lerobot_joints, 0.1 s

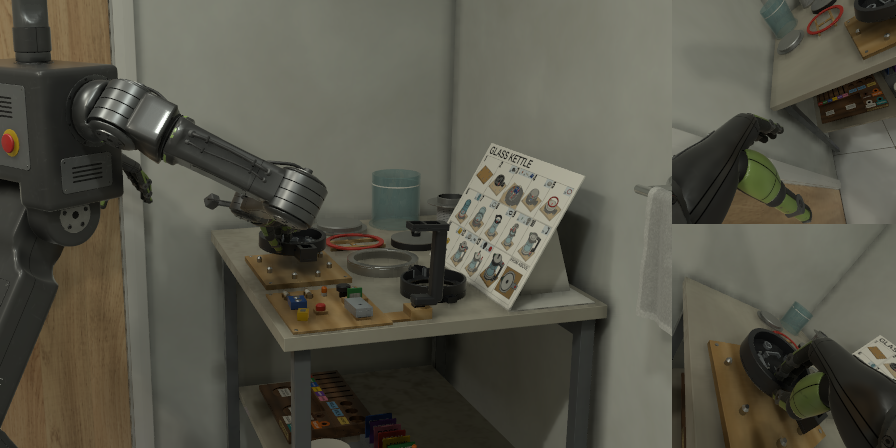R joints 49 51 -81 113 -5 -46 80, 515 -142 72, 40 14 -90, 87 24 43, 4, tips 15 37 124, 24 55 126, 6 57 126, -10 42 56, -22 41 51. L joints 12 33 0 121 37 -91 5, 445 287 119, -1 2 -100, -97 22 2, 96, tips 15 12 123, 21 -106 124, 4 -106 125, -13 -107 122, -28 -104 102. Torso joints 456. Base. Camera -1010 -1511 623, 76 60 -24, 62 -78 0
{"right_j1.pos": 48.7, "right_j2.pos": 51.4, "right_j3.pos": -80.5, "right_j4.pos": 113.1, "right_j5.pos": -4.8, "right_j6.pos": -45.9, "right_j7.pos": 80.0, "right_grip.pos": 4, "right_thumb_x.pos": 14.6, "right_thumb_y.pos": 36.6, "right_thumb_z.pos": 123.6, "right_index_x.pos": 24.1, "right_index_y.pos": 54.7, "right_index_z.pos": 125.5, "right_middle_x.pos": 6.2, "right_middle_y.pos": 57.0, "right_middle_z.pos": 125.6, "right_ring_x.pos": -10.4, "right_ring_y.pos": 42.2, "right_ring_z.pos": 56.2, "right_little_x.pos": -21.9, "right_little_y.pos": 41.1, "right_little_z.pos": 51.1, "left_j1.pos": 11.9, "left_j2.pos": 33.3, "left_j3.pos": 0.4, "left_j4.pos": 120.7, "left_j5.pos": 37.1, "left_j6.pos": -90.9, "left_j7.pos": 5.2, "left_grip.pos": 100, "left_thumb_x.pos": 15.1, "left_thumb_y.pos": 12.0, "left_thumb_z.pos": 123.1, "left_index_x.pos": 21.1, "left_index_y.pos": -105.7, "left_index_z.pos": 124.2, "left_middle_x.pos": 4.0, "left_middle_y.pos": -106.2, "left_middle_z.pos": 125.3, "left_ring_x.pos": -12.5, "left_ring_y.pos": -106.9, "left_ring_z.pos": 121.6, "left_little_x.pos": -28.2, "left_little_y.pos": -104.4, "left_little_z.pos": 102.2, "t1.pos": 456.4, "forward.pos": 0.0, "left.pos": 0.0, "turn_left.pos": 0.0}

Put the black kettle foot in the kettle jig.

{"right_j1.pos": 46.7, "right_j2.pos": 52.3, "right_j3.pos": -80.3, "right_j4.pos": 112.8, "right_j5.pos": -7.3, "right_j6.pos": -44.7, "right_j7.pos": 81.4, "right_grip.pos": 0, "right_thumb_x.pos": 17.6, "right_thumb_y.pos": 57.6, "right_thumb_z.pos": 115.6, "right_index_x.pos": 21.5, "right_index_y.pos": 42.1, "right_index_z.pos": 120.5, "right_middle_x.pos": 5.2, "right_middle_y.pos": 44.0, "right_middle_z.pos": 118.6, "right_ring_x.pos": -10.7, "right_ring_y.pos": 42.5, "right_ring_z.pos": 56.0, "right_little_x.pos": -21.9, "right_little_y.pos": 42.1, "right_little_z.pos": 51.1, "left_j1.pos": 12.0, "left_j2.pos": 33.3, "left_j3.pos": 0.3, "left_j4.pos": 120.7, "left_j5.pos": 37.1, "left_j6.pos": -91.1, "left_j7.pos": 5.2, "left_grip.pos": 100, "left_thumb_x.pos": 15.0, "left_thumb_y.pos": 12.0, "left_thumb_z.pos": 123.1, "left_index_x.pos": 21.1, "left_index_y.pos": -105.6, "left_index_z.pos": 124.2, "left_middle_x.pos": 4.0, "left_middle_y.pos": -106.2, "left_middle_z.pos": 125.3, "left_ring_x.pos": -12.6, "left_ring_y.pos": -106.9, "left_ring_z.pos": 121.5, "left_little_x.pos": -28.2, "left_little_y.pos": -104.3, "left_little_z.pos": 102.2, "t1.pos": 455.2, "forward.pos": 0.0, "left.pos": -0.1, "turn_left.pos": 0.0}
